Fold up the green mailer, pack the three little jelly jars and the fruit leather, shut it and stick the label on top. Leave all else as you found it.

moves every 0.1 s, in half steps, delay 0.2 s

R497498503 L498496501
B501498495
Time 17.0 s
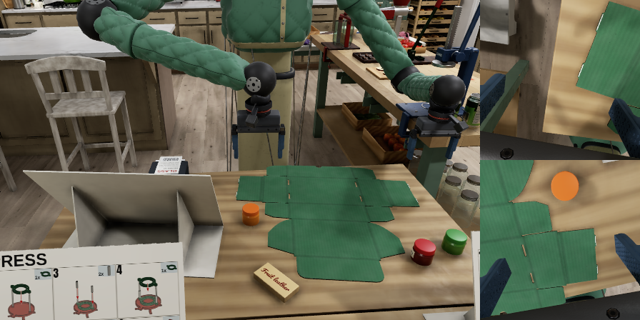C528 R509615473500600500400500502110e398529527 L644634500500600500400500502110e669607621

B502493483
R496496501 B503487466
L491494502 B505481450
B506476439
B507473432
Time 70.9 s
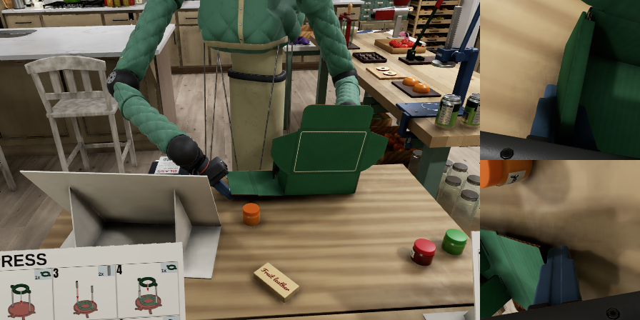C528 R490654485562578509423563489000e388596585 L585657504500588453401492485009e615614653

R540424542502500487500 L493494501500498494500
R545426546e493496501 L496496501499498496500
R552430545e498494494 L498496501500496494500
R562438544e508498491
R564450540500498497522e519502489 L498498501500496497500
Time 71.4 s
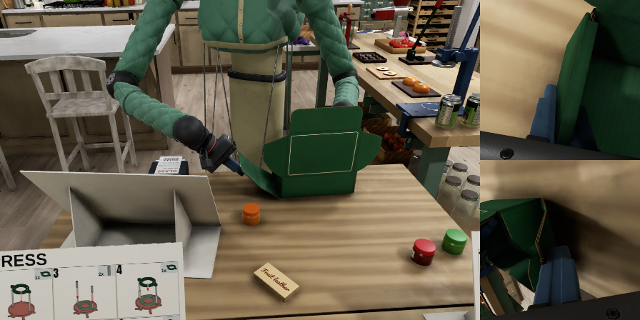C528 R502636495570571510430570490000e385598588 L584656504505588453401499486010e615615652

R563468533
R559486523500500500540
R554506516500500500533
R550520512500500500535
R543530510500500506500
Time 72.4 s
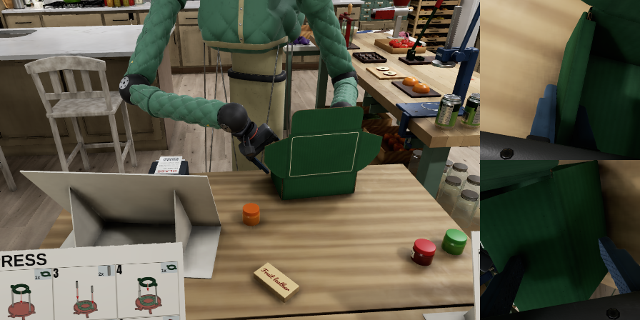C528 R529639503561579509422561488079e400599581 L584657504507588454401500485009e614615651

R514534495478508538500
R503532492475508538493
R498528489472508538500 L498496501
R495526488471508533491
R492522488469506535500e528482471
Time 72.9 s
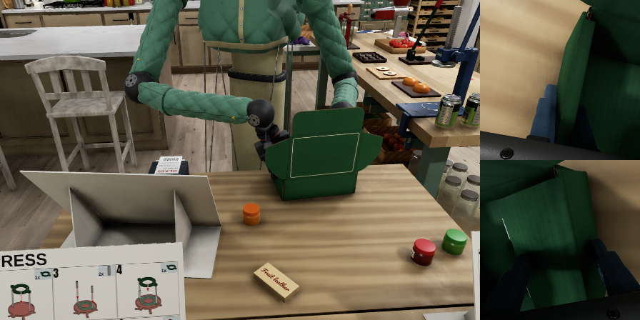C528 R532648501532594489406530485063e407595573 L584657504507589454401500485009e614616651

R494520487469504535490e530480471
R488518486471502531489e529484475
R488516489474500525490e524490485
R485512489479500516483e509494492
R488506492484500503490
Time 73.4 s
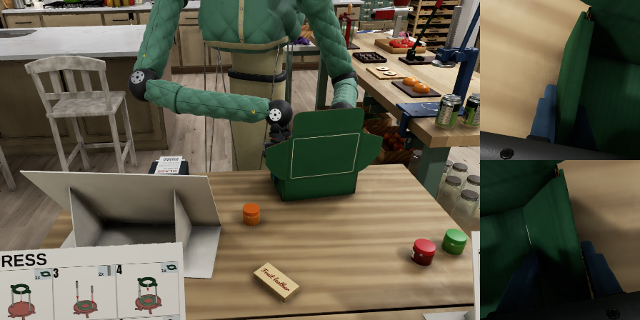C528 R530653498504593464401498485037e412591567 L584657504507589455401500484009e614616650

R488504495489500496490
R485504495491502492490
R486504493492502494490
R489504494495502497490
R492504494496502501490
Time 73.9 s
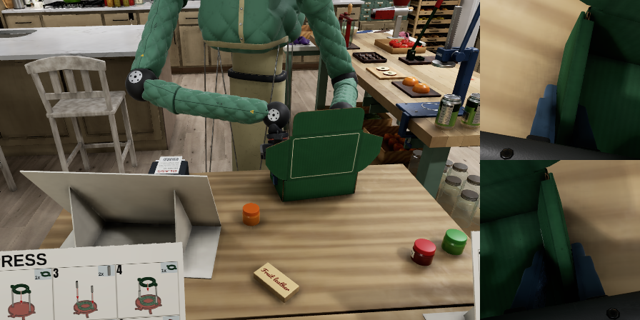C528 R528653496508589455401501484023e408591569 L584657504507589455401500484009e614616650

R493504495496504501490
R493504495497504503490
R493504498497502503490
R495504497498502504491
R493504498498502504491
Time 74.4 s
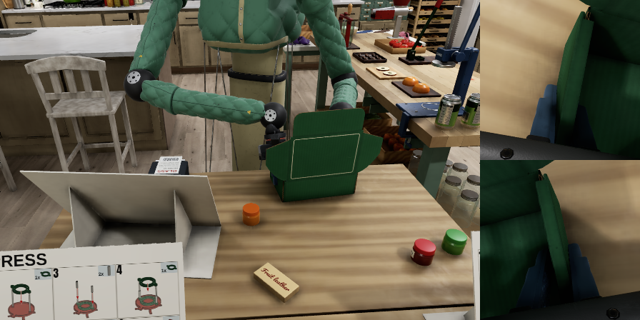C528 R528653496509589454401502484018e407592570 L584657504508589455401500483009e614616650

hold
hold
hold
hold
hold
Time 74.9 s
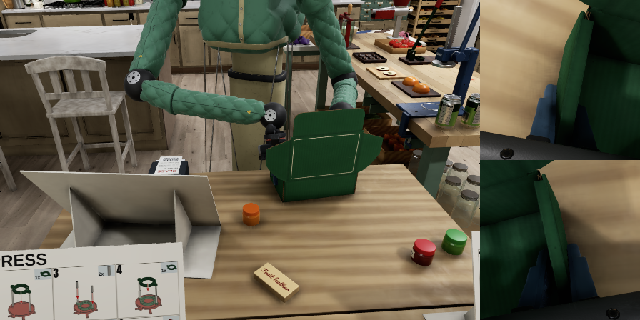C528 R528653496509588454401502484016e407592570 L584657504508589455401500483009e614616650

hold
hold
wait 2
R500496503500500500500
hold
R500498503
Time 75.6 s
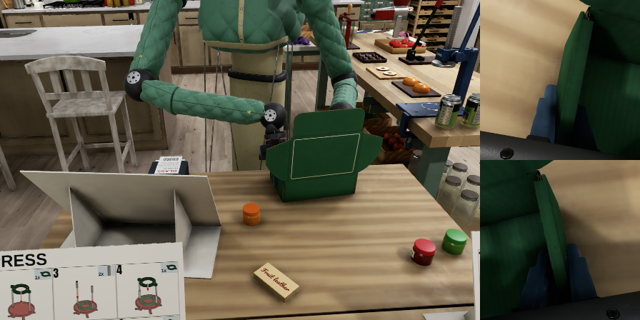C528 R528653496509588454401502484016e407592570 L584657504508589455401500484009e614616650

hold
R500496503500500500500
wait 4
R500496503500500500500
hold
hold
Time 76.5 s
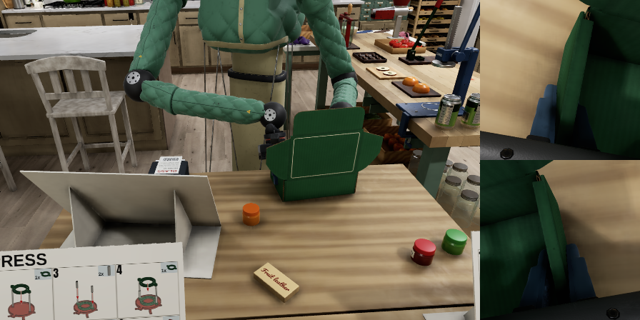C528 R528653496509588454401502484015e407592571 L584657504508588454401500484009e614616651

hold
R497502500500500503530
R497506497501502504500
R500508500504502507500
R504504505506500510500
R507500508506500513500
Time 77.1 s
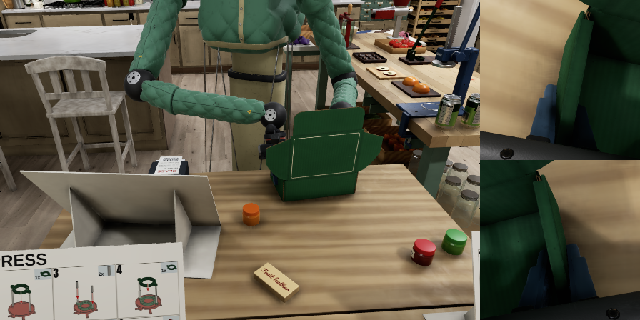C528 R528654495507588454401501485037e409592570 L584657504507588454401500484009e614616651

R507498508506500513482
R502498506
R496496501499500498465
R493494498493500492500
R493496498492500491490
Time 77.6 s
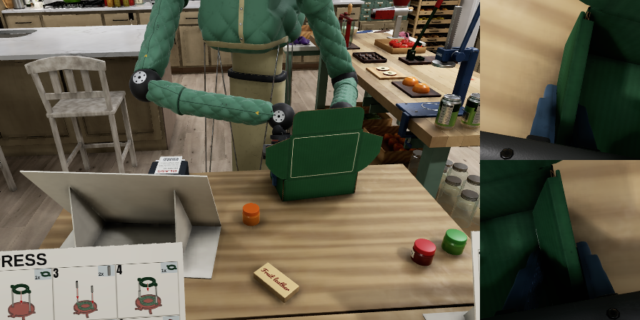C528 R528654496500591458401493485024e412591568 L584657504508589454401500484009e614616651

R495496497492502494493
R497498497493502495494
R499498498495502497494
R500498500496500498495
R500498500497500500495
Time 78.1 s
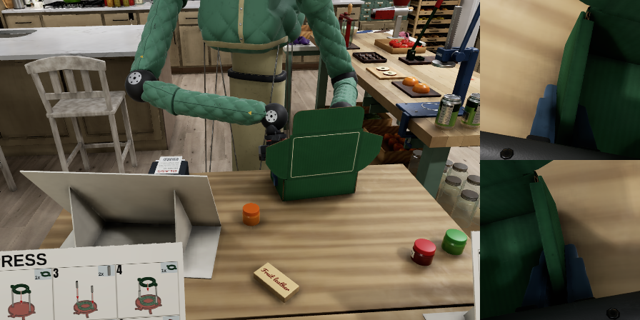C528 R527654495507589455401500485009e408592570 L584657504508588454401500484009e614616651

R498498501497502500495
hold
hold
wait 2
R500504500499502498506e506496495
R500510500e507498496
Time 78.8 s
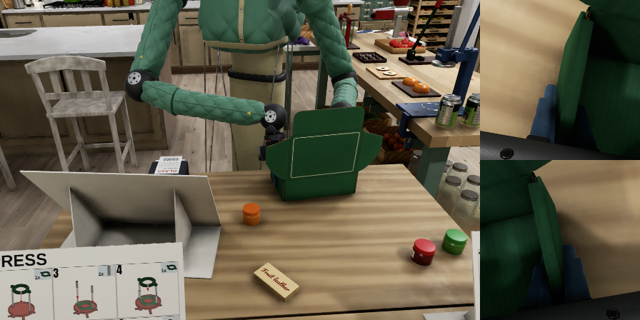C528 R527654495507589454401500485009e408593571 L584657504508588454401500484009e614616651

R500518500e508504501
R498526501497502500500e511512506
R497530503
R498532504
R498528504
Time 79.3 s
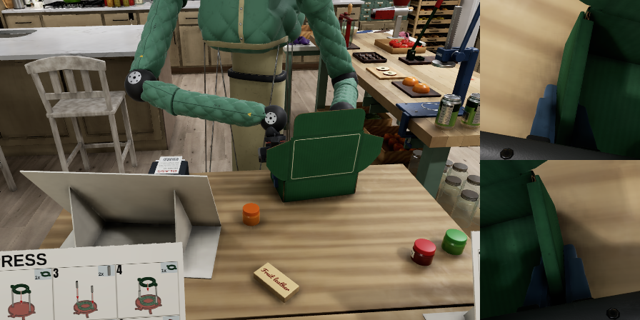C528 R527656495508589454401501484010e408592570 L584657504508590456401500484009e614616650

R497528503
hold
hold
hold
L498498501500500500500
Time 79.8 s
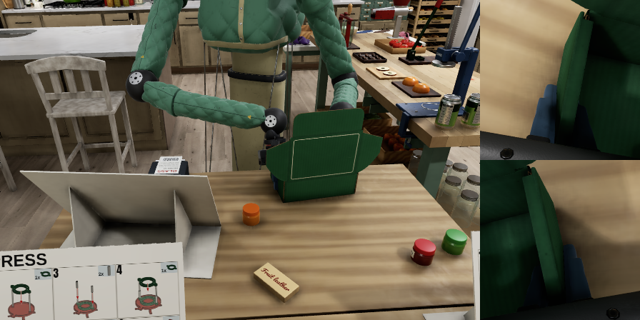C528 R527658495508589456401501484009e409593570 L584657505508590457401501483009e614616649

hold
hold
R498524501
hold
L498498501
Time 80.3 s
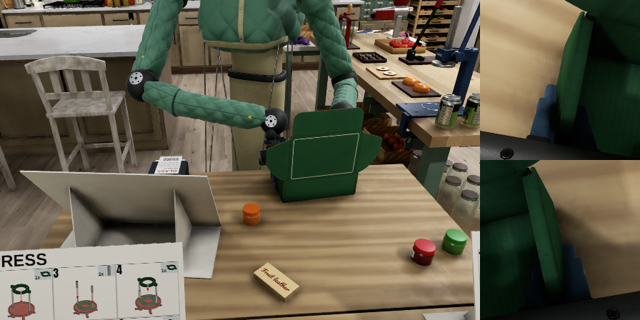C528 R527658495507589456401500485009e409593570 L584658505508590457401501483009e614616649

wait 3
R498518501494502500518 L498498501500500500519
R498512501 L498496501
R497496503 L497486503497502500500
R497476508 L495472507492504499500
R496442520e482488497 L496444520
R492412531e474478491 L495416531
